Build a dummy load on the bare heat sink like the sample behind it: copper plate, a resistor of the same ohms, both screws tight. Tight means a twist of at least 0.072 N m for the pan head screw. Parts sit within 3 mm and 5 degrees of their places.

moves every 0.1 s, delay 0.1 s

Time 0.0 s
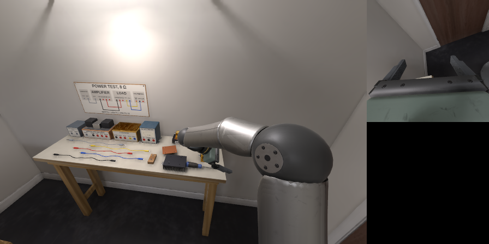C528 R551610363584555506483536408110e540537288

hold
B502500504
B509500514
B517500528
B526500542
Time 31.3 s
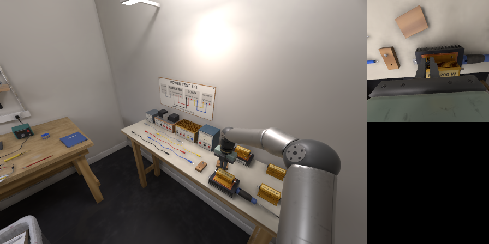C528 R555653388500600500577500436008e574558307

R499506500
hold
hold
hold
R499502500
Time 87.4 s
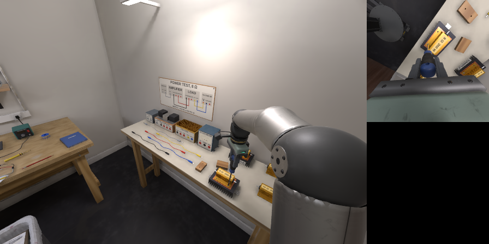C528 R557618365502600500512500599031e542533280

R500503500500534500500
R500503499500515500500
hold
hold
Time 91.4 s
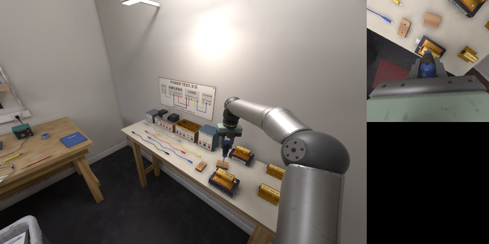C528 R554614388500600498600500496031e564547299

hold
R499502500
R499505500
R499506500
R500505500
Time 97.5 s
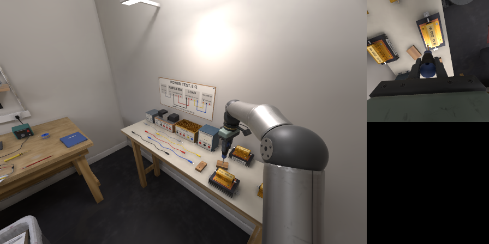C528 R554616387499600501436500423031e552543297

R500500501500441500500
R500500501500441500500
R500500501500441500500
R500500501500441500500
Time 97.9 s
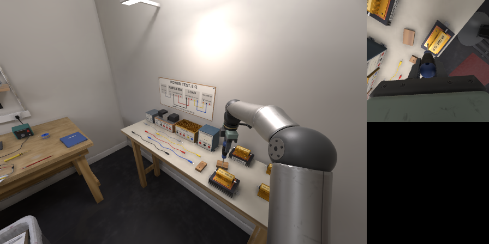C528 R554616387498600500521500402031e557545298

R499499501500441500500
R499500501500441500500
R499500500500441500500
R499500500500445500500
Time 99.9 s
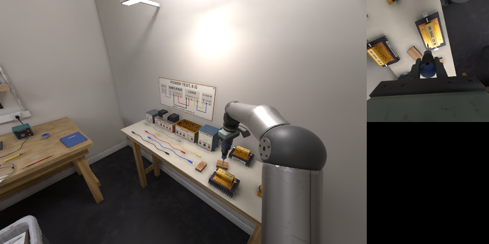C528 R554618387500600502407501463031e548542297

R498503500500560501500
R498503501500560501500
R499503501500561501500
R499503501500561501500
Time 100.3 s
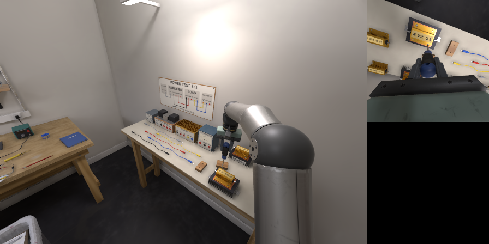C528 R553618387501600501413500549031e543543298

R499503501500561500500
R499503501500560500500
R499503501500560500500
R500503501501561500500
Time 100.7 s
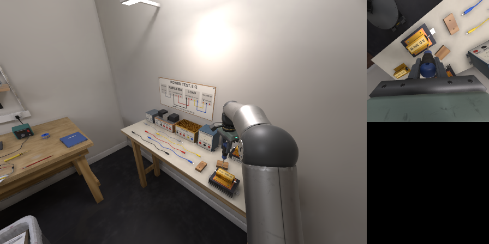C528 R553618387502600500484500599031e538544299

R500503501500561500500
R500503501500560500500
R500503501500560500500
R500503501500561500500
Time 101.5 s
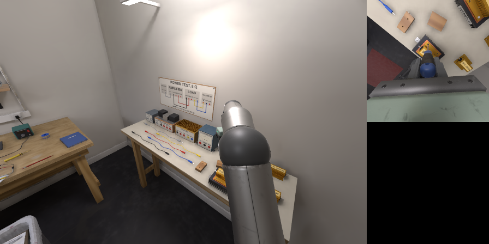C528 R554618388500600498600500501031e529547303

R500503500500503500500
R500503500
R500502500
R500499500
R500495500500497500500
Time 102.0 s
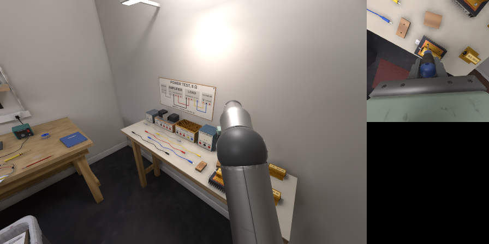C528 R554618388500600498600500496031e529547303

R500495500500476500500
R499497500500453500500
R499499500500443500500
R499499500500441500500
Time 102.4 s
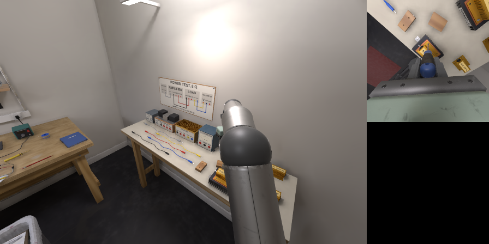C528 R553617388501600498591500542031e532546301

R499500499500441500500
R499500499500441501500
R500500499500441501500
R501500499500441500500
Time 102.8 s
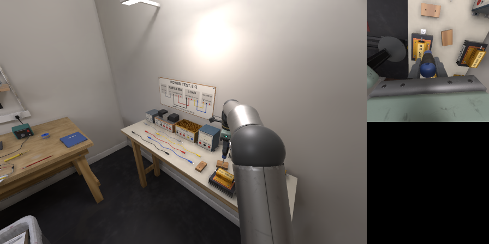C528 R553616387502600499524500597031e537544299

R500500499500441500500
R500499499500441500500
R501499500500441500500
R501500500500441500500
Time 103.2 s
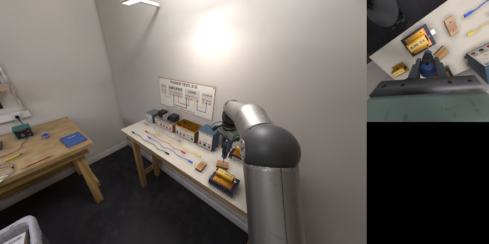C528 R553616387501600501439500579031e542543298

R501500499500441500500
R501500499500441500500
R500500500500441500500
R500500501500441500500
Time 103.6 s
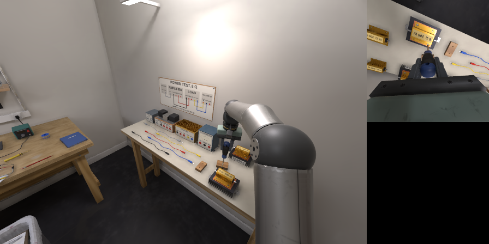C528 R554616387500600502400500501031e547542297

R501500500500441500500
R501500500500441500500
R501500501500441500500
R500500501500441500500
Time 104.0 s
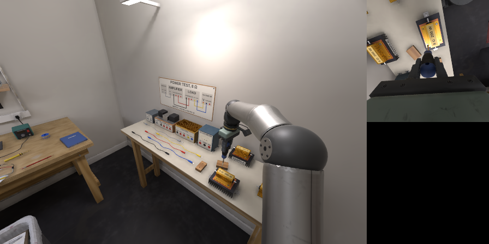C528 R554617387498600501436500423031e552543297

R500500501500441500500
R500499501500441500500
R500500501500441500500
R500500500501441500500
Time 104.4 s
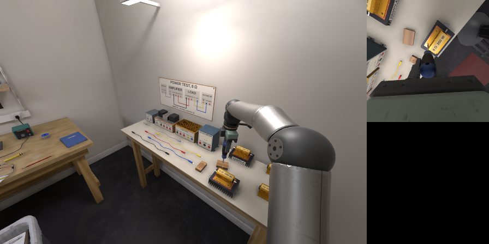C528 R554616387498600499521500402031e557545299

R499500500501441500500
R499500500500441500500
R499500501499441500500
R500500501500445500500
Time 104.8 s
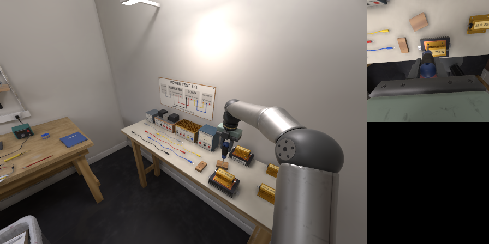C528 R554617388499600498589500455031e561546299

R500504500500466500500
R500507500500492500500
R500505500500523500500
R501503500500547500500
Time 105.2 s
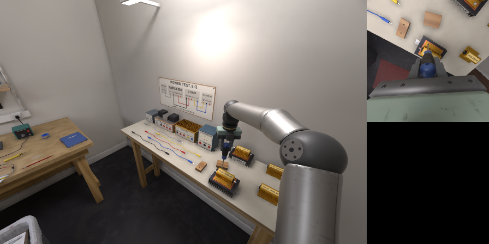C528 R554618388500600498600500494031e563547300

R500503500500558500500
R500503500500560500500
R500503499500560500500
R500503499500560500500
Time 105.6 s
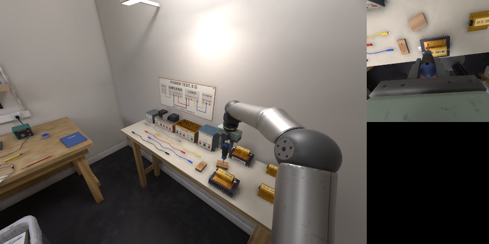C528 R554618388498600499566500425031e559546299

R500503499500561500500
R500503500500561500500
R500503500500560500500
R499503499500560500500
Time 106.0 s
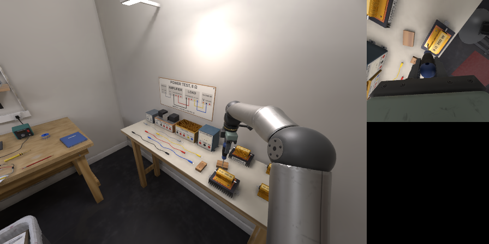C528 R554618387498600501472500404031e553543298

R499503499500561500500
R499503500500561501500
R499503500500560501500
R499503500500560500500
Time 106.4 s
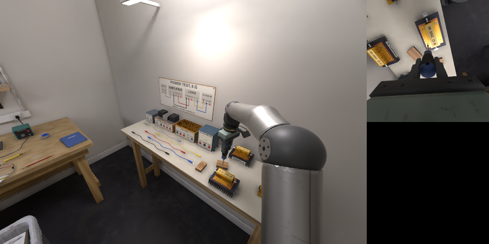C528 R554618387499600502407500463031e547542297

R498503500500561500500
R499503501500561501500
R499503501500560501500
R499503501500560501500
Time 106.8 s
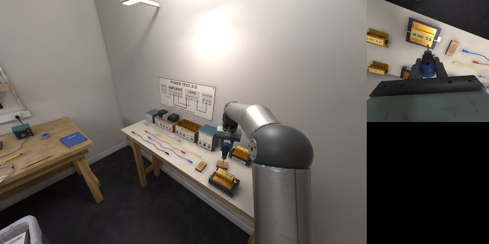C528 R554618387501600502408500539031e544542298

R499503501500561500500
R499503501500561500500
R499503501500560500500
R499503501501560500500
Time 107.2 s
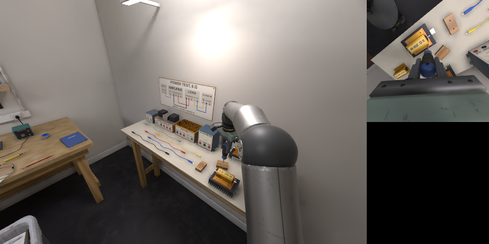C528 R553618387502600500485500599031e537544300

R500503501500560500500
R500503501500560500500
R500503501500561500500
R500503501501561500500
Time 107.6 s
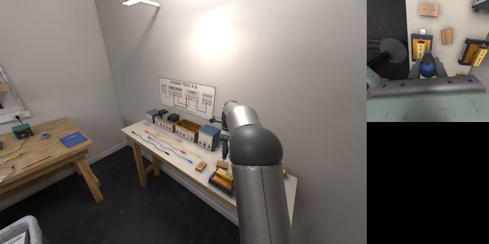C528 R553618388501600498567500574031e533546302

R500503501500560500500
R501503501500556500500
R500503500500536500500
hold
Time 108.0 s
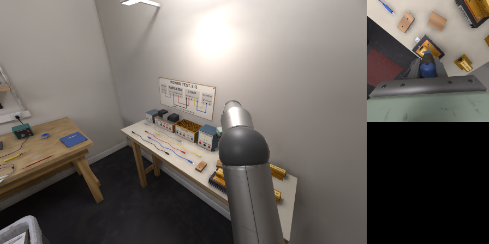C528 R554618388500600498600500507031e530547303

R500503500500503500500
hold
R500502500
R500499500
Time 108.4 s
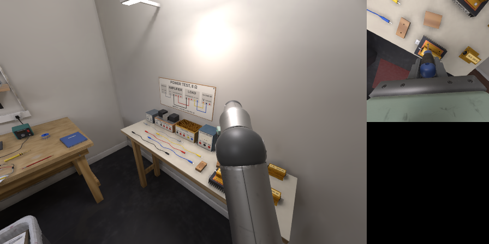C528 R554618388500600498600500495031e529547303

R500495500500496500500
R499495500500475500500
R499497500501453500500
R499499500500443500500
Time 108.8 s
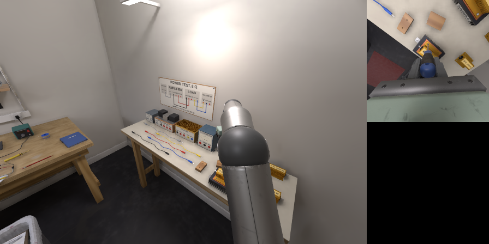C528 R553617388501600498595500532031e531546302

R500499499500442500500
R499500500500442500500
R499500499500441500500
R500500499500441500500
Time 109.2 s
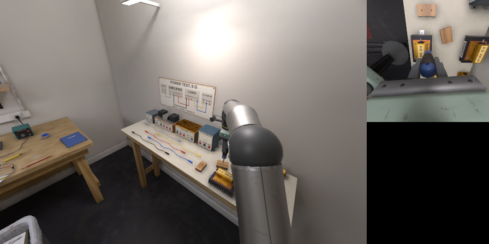C528 R553617387502600499535500594031e535544300

R500499499500441500500
R500500499500441500500
R500500499499441500500
R501500499499441500500
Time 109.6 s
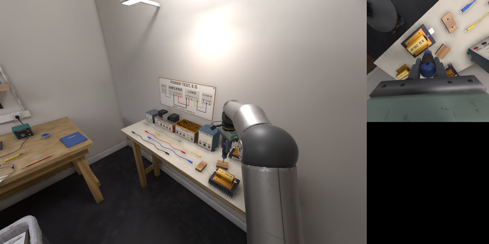C528 R553617387502600501458500591031e539543298

R501500500500441500500
R501500499500441500500
R501499499500441500500
R500500500500441500500
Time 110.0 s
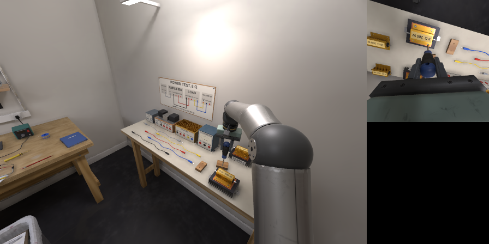C528 R554617387501600502401500513031e545542297

R500500501500441500500
R501500501500441500500
R501500500500441500500
R501500500500441500500
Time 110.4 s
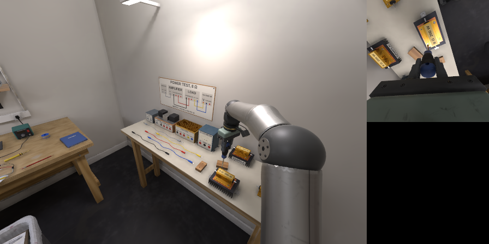C528 R554617387499600502428500431031e550543297

R500500501500440500500
R500500501500441500500
R500499501500441500500
R500500501500441500500
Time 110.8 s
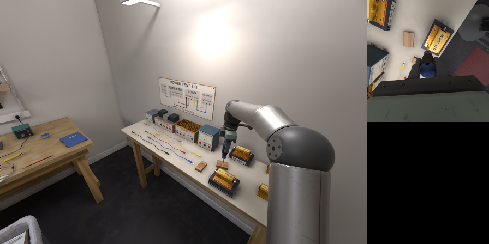C528 R554617387498600500499500400031e554544298

R500500501500441500500
R500500500500441500500
R499500500500441500500
R499500501500441500500
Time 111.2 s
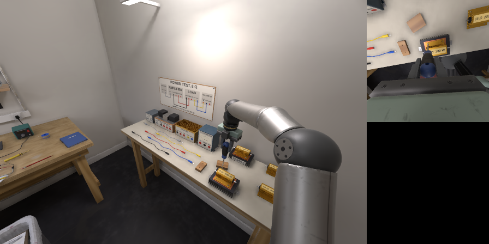C528 R554617388499600498584500446031e560546299

R499500501500445500500
R500504500500466500500
R500507500500492501500
R500505500500523501500
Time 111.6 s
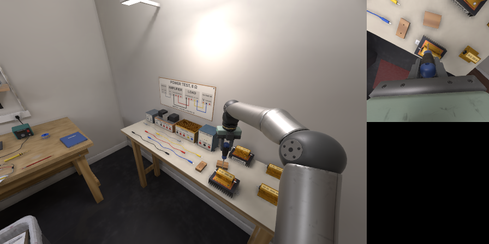C528 R554618388500600498600500494031e563547300

R500503500500547500500
R500503500500558500500
R500503499500560500500
R500503499500560500500
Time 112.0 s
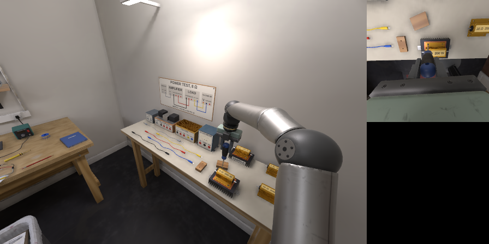C528 R554618388498600499566500425031e559546299

R500503499500561500500
R500503500500561500500
R500503500499560500500
R499503500499560500500
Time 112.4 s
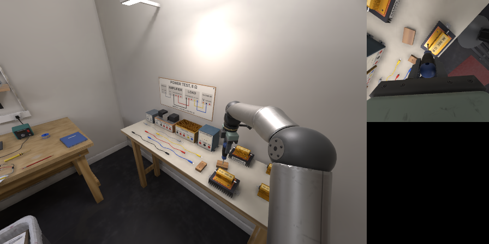C528 R554618387498600500482500402031e554544298

R499503499500560500500
R499503499500560500500
R499503499500560500500
R499503500500561500500
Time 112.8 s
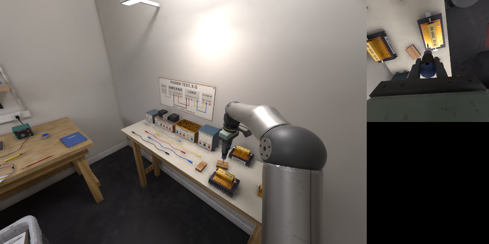C528 R554618387499600502412500452031e549543297

R499503500500561500500
R499503500500561501500
R499503500500560501500
R498503501500560500500
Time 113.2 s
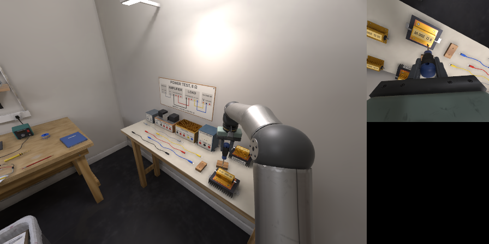C528 R554618387501600502408500539031e543542298

R498503501500561500500
R499503501500560501500
R499503501500560501500
R499503501500561500500
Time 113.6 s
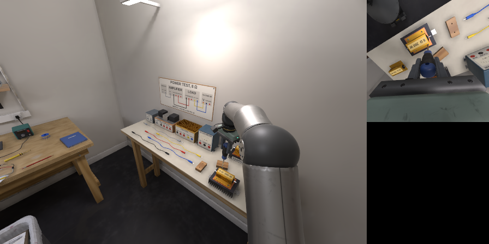C528 R553618387502600500473500596031e538544299

R499503501500560500500
R500503501500560500500
R500503501500561500500
R500503501500561500500
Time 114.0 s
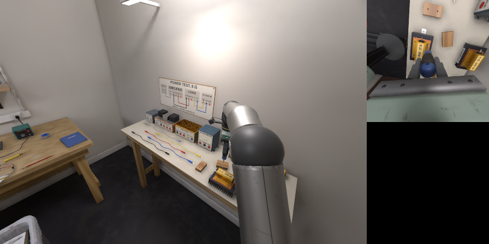C528 R553618388501600498559500581031e534545301

R500503501501560500500
R500503501500560500500
R500503501500556500500
R500503500500536500500
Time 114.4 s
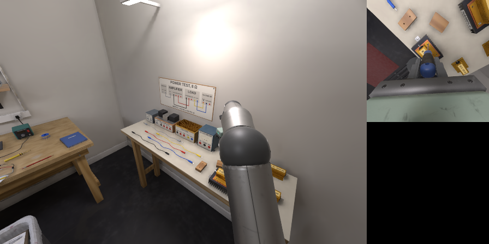C528 R554618388500600498600500507031e529547303

hold
hold
R500503500500501500500
hold
R500502500
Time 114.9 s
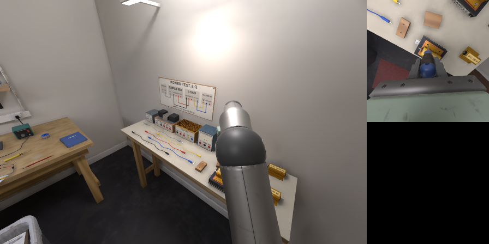C528 R554618388500600498600500495031e529547303

R500499500
R499495500500496500500
R499495500500475500500
R500497500500453500500
R500499500500444500500
